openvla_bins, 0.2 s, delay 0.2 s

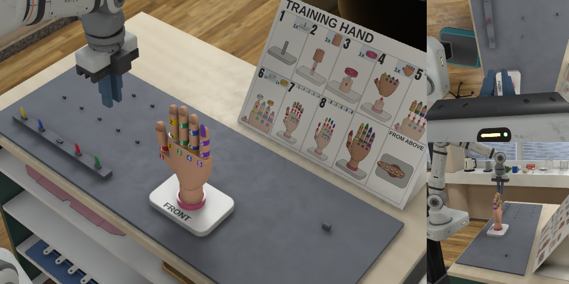R -191 -84 1275, -2 75 66, 64 -50 58, 13. Camera 1906, 0 -73 -68

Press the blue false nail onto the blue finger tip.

100 129 154 130 129 127 36
